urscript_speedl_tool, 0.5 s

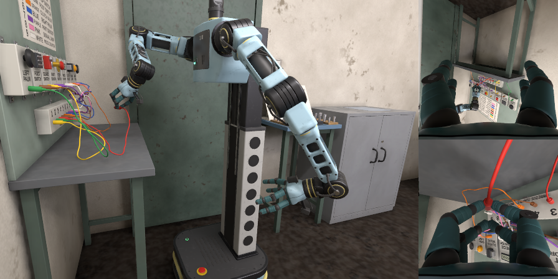R -415 108 1095, -67 66 34, -46 -2 -89, 7, tips 19 -12 128, 19 12 128, -19 5 126, -19 -5 126. L 200 377 752, -84 39 38, -37 13 -92, 112, tips 19 66 131, 19 -66 131, -19 -66 131, -19 66 131. Base. Camera 1101, 1 24 97, 100 -2 0

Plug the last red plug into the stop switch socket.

speedl(in_tool([-0.175, 0.047, -0.013, -0.73, -0.02, -0.62]), a=5) # right
rq_move(255) # right
set_thumb([0.000, -0.014, 0.009]) # right
set_index([0.002, 0.017, 0.016]) # right
set_middle([0.000, 0.020, 0.016]) # right
set_ring([0.000, -0.019, 0.016]) # right
speedl(in_tool([0.000, 0.000, 0.000, 0.00, 0.00, 0.00]), a=5) # left
rq_move(0) # left
set_thumb([0.000, 0.000, 0.000]) # left
set_index([0.000, 0.000, 0.000]) # left
set_middle([0.000, 0.000, 0.000]) # left
set_ring([0.000, 0.000, 0.000]) # left
set_base([0.000, 0.000, 0.000])
